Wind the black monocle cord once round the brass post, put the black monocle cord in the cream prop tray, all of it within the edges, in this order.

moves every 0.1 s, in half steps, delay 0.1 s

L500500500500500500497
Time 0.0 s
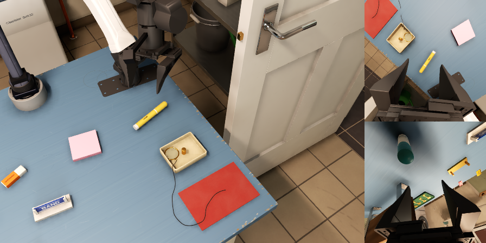C553 R364669318524592468597478511075 L474656392496594466408509537075

L508504489502504497500
L523510472506510492492
L546514449509520484500
L564512428512530474492
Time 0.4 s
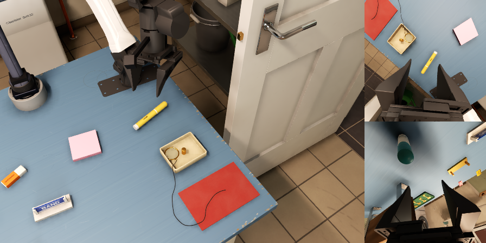C553 R364669318524592468597478511075 L477659387497595470411511544064

L575518414516538469500
L577526408518542469492
L580534407521544468500
L579536409521546468490
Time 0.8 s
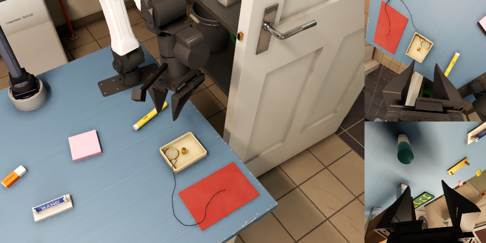C553 R364669318524592468597478511075 L492664371509598482428519567048

L577540411524548468500
L578544413527550468491
L575552417531552466500
L568556423531552466500
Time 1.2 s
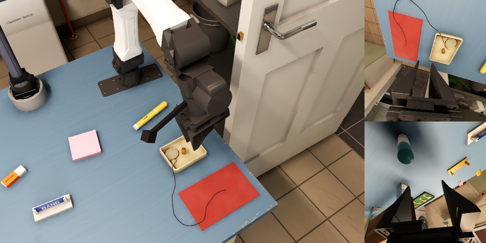C553 R364669318524592468597478511075 L507672355526596493459517589029

L556558432531548468500
L547558441530546470500
L539554452522534477500
L530544463512518487500
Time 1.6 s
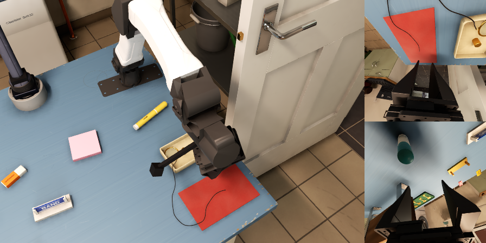C553 R364669318524592468597478511075 L516682344543590501489504599029

L522530474
L512516484
hold
hold
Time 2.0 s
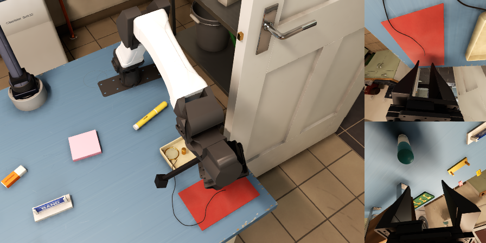C553 R364669318524592468597478511075 L518686342544590502491502600029

L512518491500502500500
L516530492502502501500
L516536489500504503500
L516532489500502503500
L514528491
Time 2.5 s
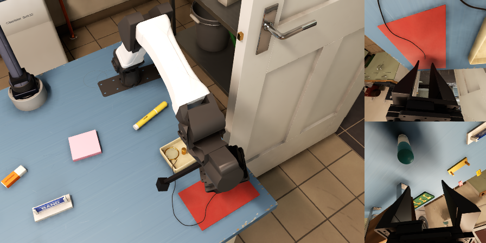C553 R364669318524592468597478511075 L519690341543590502492501600029

L510528493499500502500
L505528494
L500532497
L493540502
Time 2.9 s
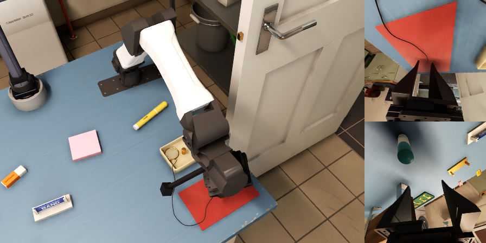C553 R364669318524592468597478511075 L521693340543590501492503600029

L490544503
L491542506
L488546506504500505471
hold
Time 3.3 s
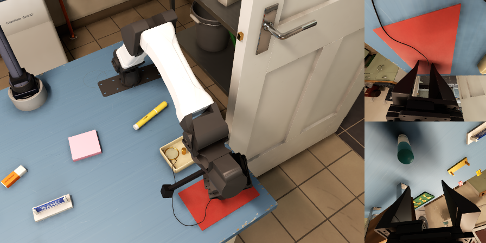C553 R364669318524592468597478511075 L521695339544590500492503600028

hold
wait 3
L487532500
L488516503
L488488503
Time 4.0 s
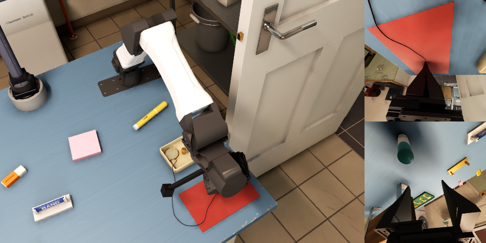C553 R364669318524592468597478511075 L521694340544590501492502600000

L486456505502502504500
L487424508500510503500
L487398508497518498500
L483384510490528493500
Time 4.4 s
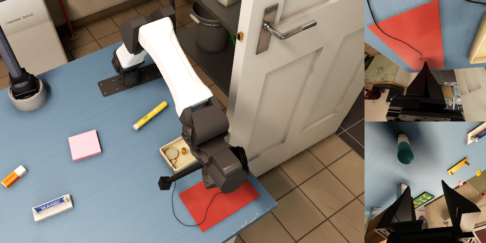C553 R364669318524592468597478511075 L519686343543590503497498600000

L480386513490534490500
L474398518493538490500
L469412522497538490500
L465422524499538492500
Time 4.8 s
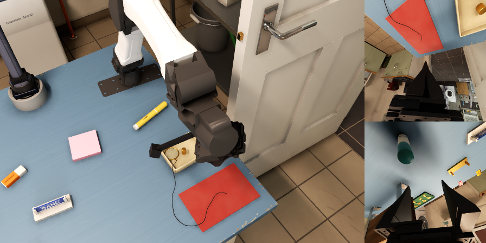C553 R364669318524592468597478511075 L515666346548587489520502598000

L466424525499538492500
L467422528499540492500
L467420528498540493500
L466420529498538493500
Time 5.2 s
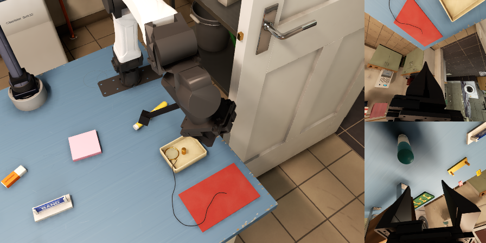C553 R364669318524592468597478511075 L511652350549583475544500590000

L464420531496540495500
L467414530495540496500
L468408529495540496500
L468404526494540495500
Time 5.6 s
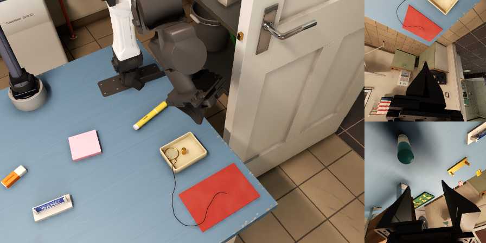C553 R364669318524592468597478511075 L505638355544582463565499576000

L468404529492540497500
L471412528492536497500
L477420528495532496500
L481436526495526496500
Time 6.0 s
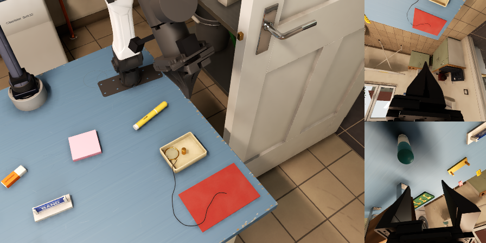C553 R364669318524592468597478511075 L500623359535580451582500558000

L488454519497520498500
L493478512
hold
hold
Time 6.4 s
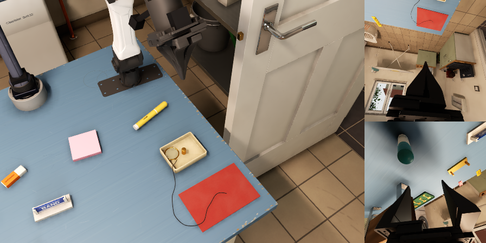C553 R364669318524592468597478511075 L498617362532578447586499551000

hold
L505524494502496507510
L511550486503488510507
L521582476506476515500
L527598470507468518505
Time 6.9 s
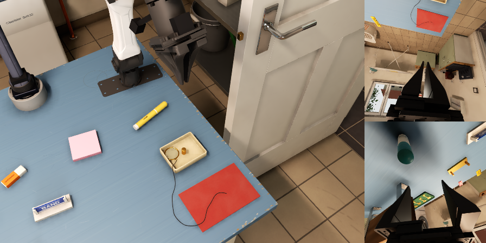C553 R364669318524592468597478511075 L500623360532581450583502555004

L536604469507462518500
L542610467508458516504
L544616465510454517500
L541618466511452516505
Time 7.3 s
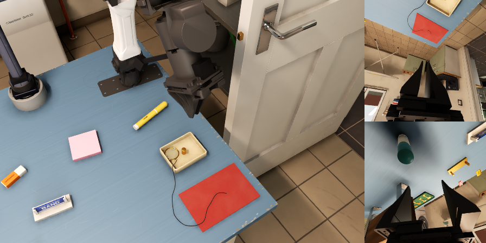C553 R364669318524592468597478511075 L506642354533586461567508574011

L540622467511450516500
L540624467512446514505
L541624469513442512500
L541620469514440511500
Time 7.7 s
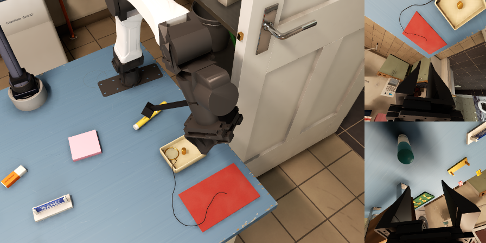C553 R364669318524592468597478511075 L512664347534591478537509592021

L540600470511440506500
L535582474510444503500
L528562483509462502500
L521548488506480499500
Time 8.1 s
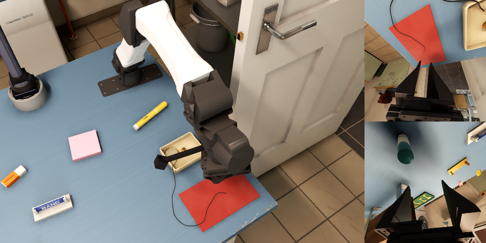C553 R364669318524592468597478511075 L518682341534594497500503600021

L512532497
hold
hold
hold
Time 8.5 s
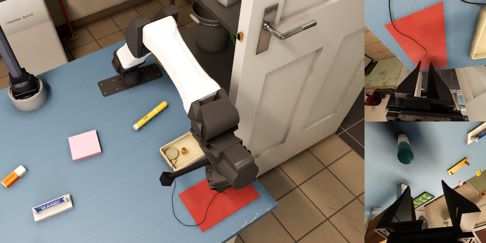C553 R364669318524592468597478511075 L520686340534594500496502600021

L510520500502496501500
L512528501502494504500
L510532500501492506500
L507528498499492504500
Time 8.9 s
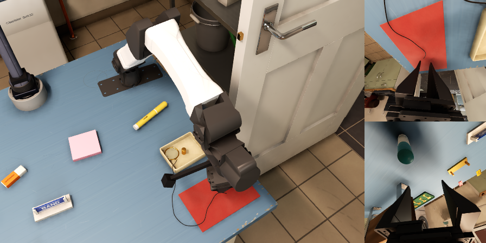C553 R364669318524592468597478511075 L520690341532595502493500600021

L505526494
L505530494
L501534498
L496540502
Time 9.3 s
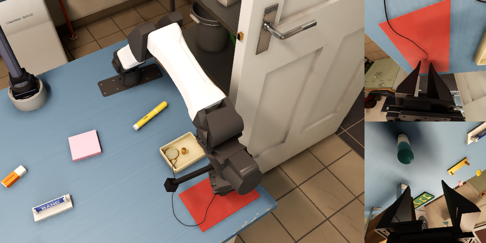C553 R364669318524592468597478511075 L521692340532595501492502600021

L492544504
L493546502
L494544501
L494548501502498504478
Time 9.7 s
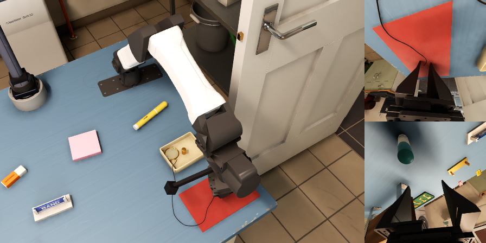C553 R364669318524592468597478511075 L520695340532595501492501600021

hold
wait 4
L494536505
L494520508
L495500506
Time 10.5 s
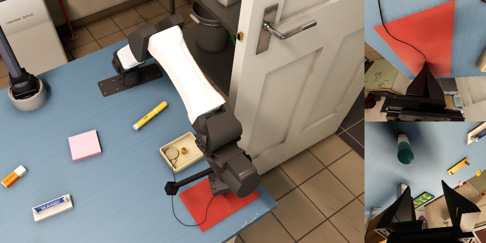C553 R364669318524592468597478511075 L521695340533595501492502600000

L497478508
L499468504
L504472498
L504484498
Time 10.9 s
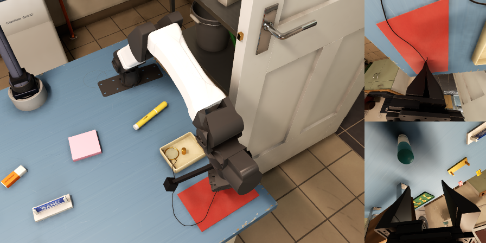C553 R364669318524592468597478511075 L521690341531595502492500600000

hold
hold
L502502501
hold
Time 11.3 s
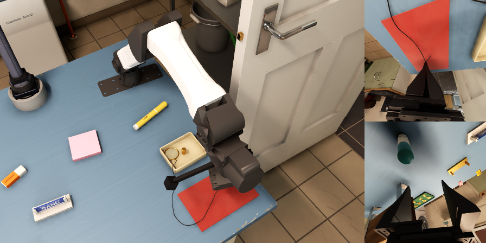C553 R364669318524592468597478511075 L521688340532595502491501600000

hold
hold
hold
hold
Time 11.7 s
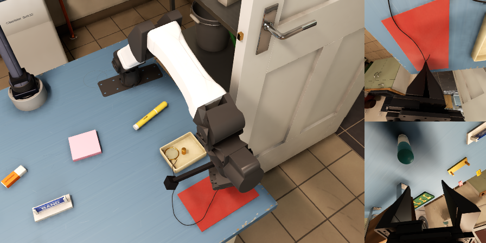C553 R364669318524592468597478511075 L521688340532595502491501600000

L496490505499500502500
L493474510499504502500
L487448518500510497500
L482424524498518493500
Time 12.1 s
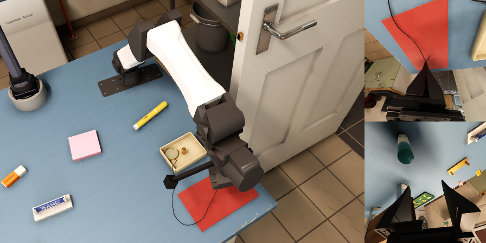C553 R364669318524592468597478511075 L520686341532595501494500600000

L480408527497526488500
L475410526495532484500
L472416527497536480500
L474424525497536480500
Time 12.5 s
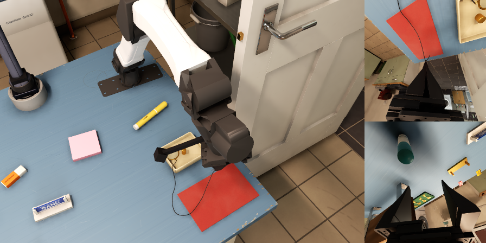C553 R364669318524592468597478511075 L516670346540591492514503599000

L477426520497536480500
L477424520497536480500
L477420520494536481500
L476416522493538482500
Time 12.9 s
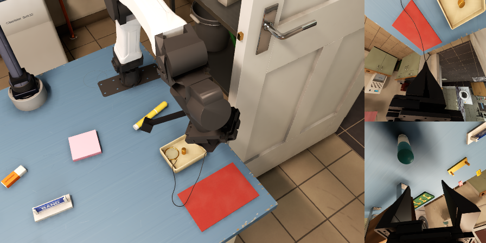C553 R364669318524592468597478511075 L511657350546587481537501593000

L476414525494538485500
L474416525494538488500
L470416530496540492500
L467412530494540495500
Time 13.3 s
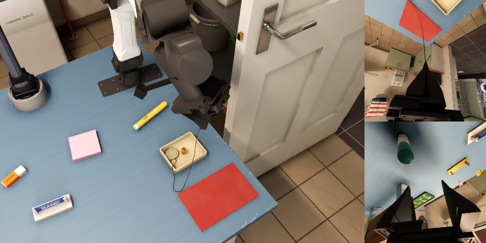C553 R364669318524592468597478511075 L507642355546583467559499581000

L468404529492542497500
L471404528492540497500
L474410528494538495500
L473422530494534495500
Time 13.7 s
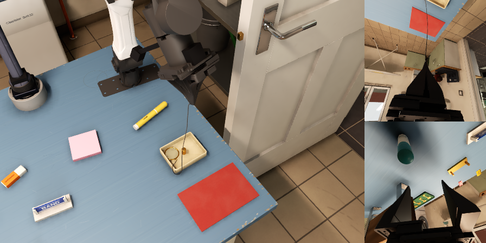C553 R364669318524592468597478511075 L502626359537581454578500562000

L476438525495528496500
L482450521497520498500
L489468514
L495486506
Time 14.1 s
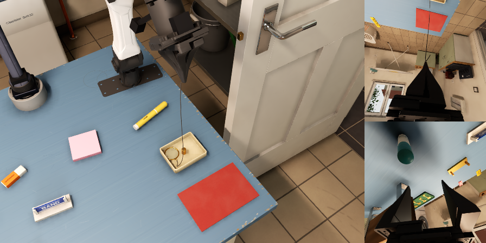C553 R364669318524592468597478511075 L499617362532578447586499551000

hold
hold
hold
hold
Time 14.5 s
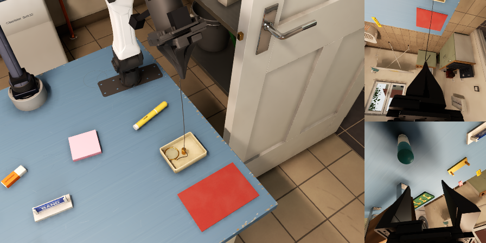C553 R364669318524592468597478511075 L499617362532579447586499551000

hold
hold
hold
hold
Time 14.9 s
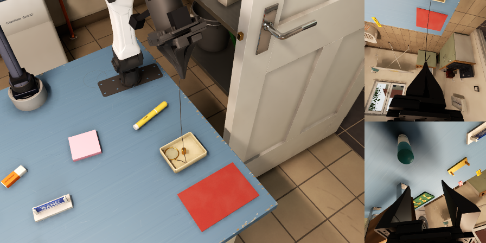C553 R364669318524592468597478511075 L499617362532579447586499551000

hold
hold
hold
hold
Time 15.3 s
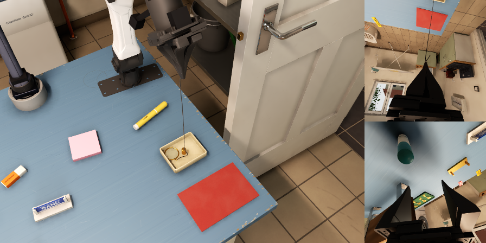C553 R364669318524592468597478511075 L499617362532579447586499551000

hold
hold
hold
hold
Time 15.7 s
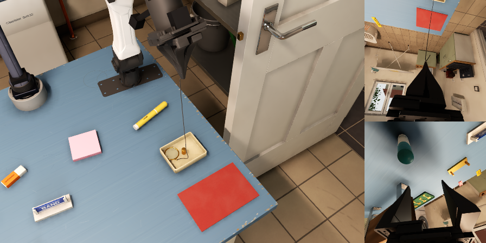C553 R364669318524592468597478511075 L499617362532579447586499551000

hold
hold
hold
hold
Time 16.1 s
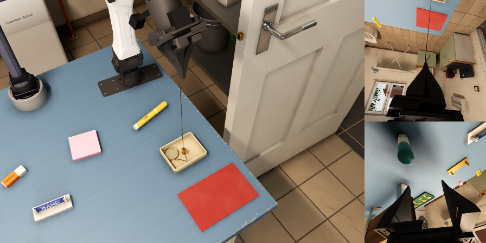C553 R364669318524592468597478511075 L499617362532579447586499551000

hold
hold
hold
hold
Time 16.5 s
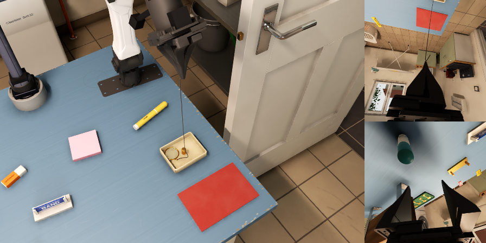C553 R364669318524592468597478511075 L499617362532579447586499551000

hold
hold
hold
hold
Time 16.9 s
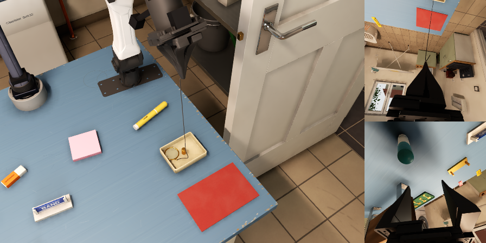C553 R364669318524592468597478511075 L499617362532579447586499551000

hold
hold
hold
hold
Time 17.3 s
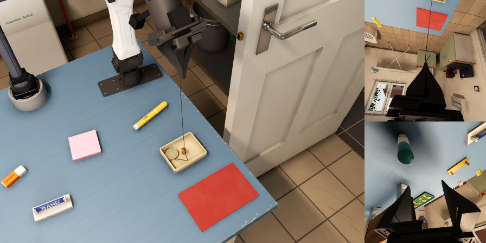C553 R364669318524592468597478511075 L499617362532578447586499551000

hold
hold
hold
hold
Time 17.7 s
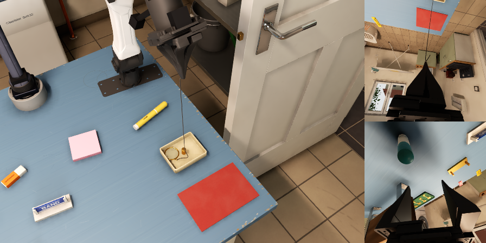C553 R364669318524592468597478511075 L499617362532578447586499551000

hold
hold
hold
hold
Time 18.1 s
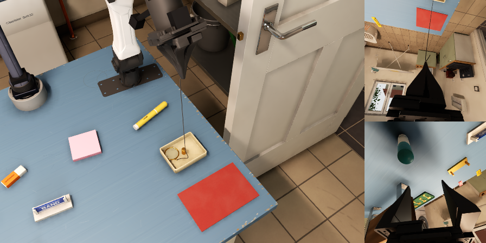C553 R364669318524592468597478511075 L499617362532578447586499551000

hold
hold
L519512504500502503500
L538526509
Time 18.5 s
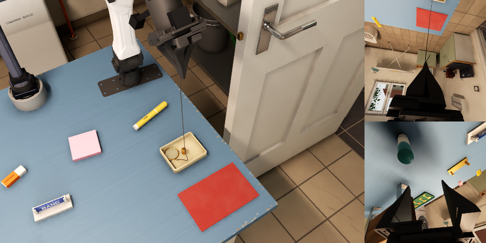C553 R364669318524592468597478511075 L500617363532578447586499551000

L553538520503502502500
L548536533
L527522553
L502512567497502500500
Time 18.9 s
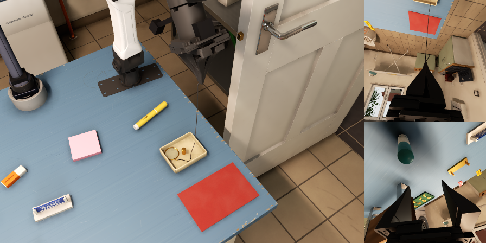C553 R364669318524592468597478511075 L509625368530581450586499551000

L473508565
L453512552
L439514531
L431514508500500500500
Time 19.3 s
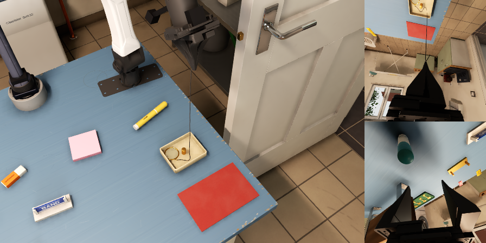C553 R364669318524592468597478511075 L501628379530581449586500550000

L430514480
L435516461
L454514445
L475514436
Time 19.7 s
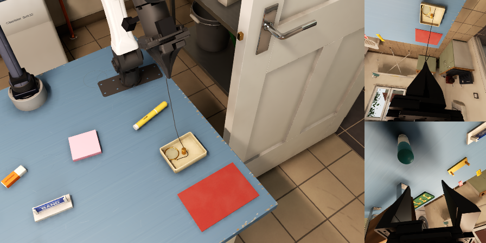C553 R364669318524592468597478511075 L488630373529581449587500550000

L503518430501500498500
L524516428
L547510435498498499500
L563508450498498499500
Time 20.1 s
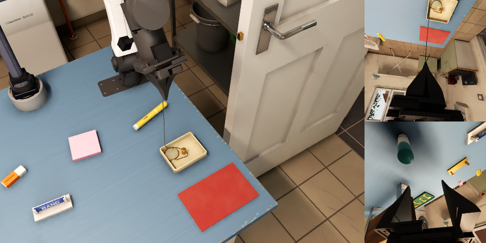C553 R364669318524592468597478511075 L491635361529582451587500550000

L576510475
L577512501
L569516525500502500500
L556520542
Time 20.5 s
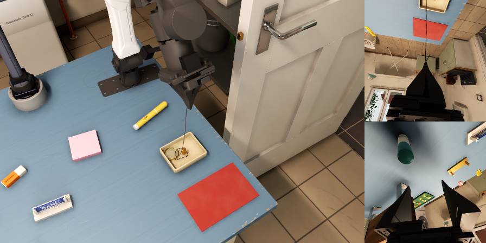C553 R364669318524592468597478511075 L505636361530582451586499551000

L534526558
L508520569
L483514565497502500500
L463516555
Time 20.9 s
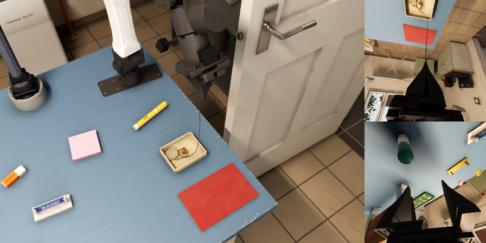C553 R364669318524592468597478511075 L508642373528583453586500551000

L454532535498502499500
L458546519500500500500
L489552502502500501500
L523550490502500501500
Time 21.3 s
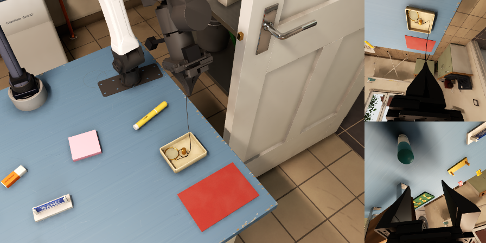C553 R364669318524592468597478511075 L501650378527584453586500550000

L540546470502500501500
L539548455
L524558448503500502500
L510560447503500502500
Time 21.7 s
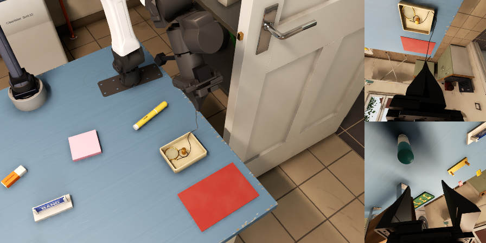C553 R364669318524592468597478511075 L508658371527585454586500550000

L486562452505500504500
L470564457
L458566466506500502500
L456568472
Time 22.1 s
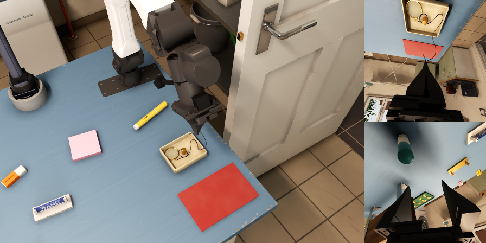C553 R364669318524592468597478511075 L503668362525586455587500550000

L460570483
L470572497
L494570511
L520566520
